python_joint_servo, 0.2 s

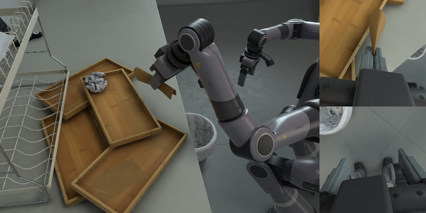R joints 69 21 -74 103 -108 101 -103, 398 -66 565, 0 0 -100, 0 -100 0, 94. L joints 98 68 -44 77 74 -112 -4, 458 532 898, 51 1 -86, -8 -99 -7, 6. Torso joints 41. Camera 90 995 1391, 43 -56 -70, -79 -61 0
right.servo_j([1.200, 0.362, -1.300, 1.792, -1.885, 1.769, -1.791])
right.gripper.move(0.094)
left.servo_j([1.706, 1.188, -0.769, 1.343, 1.300, -1.947, -0.063])
left.gripper.move(0.006)
torso.move(0.041)

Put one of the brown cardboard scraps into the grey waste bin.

left.servo_j([1.647, 1.230, -0.763, 1.553, 1.435, -1.933, 0.103])
left.gripper.move(0.005)
